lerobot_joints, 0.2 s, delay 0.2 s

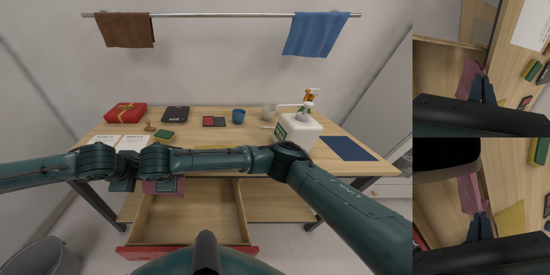R joints 73 -3 -85 100 45 -102 5, 407 106 820, 48 1 -87, 87 0 48, 3. L joints 78 65 -89 136 52 -79 -16, 410 227 818, 48 1 -88, 88 0 48, 4. Torso joints 277. Base. Head 0 38. Camera 116 0 1218, 79 0 -62, 0 -100 0
{"right_j1.pos": 72.9, "right_j2.pos": -3.2, "right_j3.pos": -84.9, "right_j4.pos": 100.0, "right_j5.pos": 44.8, "right_j6.pos": -102.1, "right_j7.pos": 5.4, "right_grip.pos": 3, "left_j1.pos": 77.8, "left_j2.pos": 65.2, "left_j3.pos": -88.7, "left_j4.pos": 135.9, "left_j5.pos": 51.9, "left_j6.pos": -78.7, "left_j7.pos": -15.5, "left_grip.pos": 4, "t1.pos": 276.9, "forward.pos": 0.0, "left.pos": 0.0, "turn_left.pos": 0.0, "pan.pos": -0.1, "tilt.pos": 38.0}

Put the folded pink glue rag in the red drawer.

{"right_j1.pos": 72.1, "right_j2.pos": -2.7, "right_j3.pos": -85.5, "right_j4.pos": 99.6, "right_j5.pos": 44.9, "right_j6.pos": -101.1, "right_j7.pos": 5.3, "right_grip.pos": 3, "left_j1.pos": 76.8, "left_j2.pos": 64.7, "left_j3.pos": -89.4, "left_j4.pos": 135.2, "left_j5.pos": 51.3, "left_j6.pos": -78.1, "left_j7.pos": -15.3, "left_grip.pos": 3, "t1.pos": 276.4, "forward.pos": 0.0, "left.pos": 0.0, "turn_left.pos": 0.0, "pan.pos": -0.1, "tilt.pos": 38.0}
